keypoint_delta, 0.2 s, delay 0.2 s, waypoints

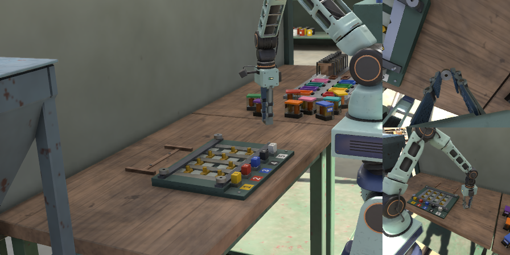R 238 576 2016, 0 100 1, -21 -1 98, 29. Base. Camera 1539, -2 28 96, 100 6 0

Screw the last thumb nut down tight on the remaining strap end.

R490500391500500529500500467 B500500500
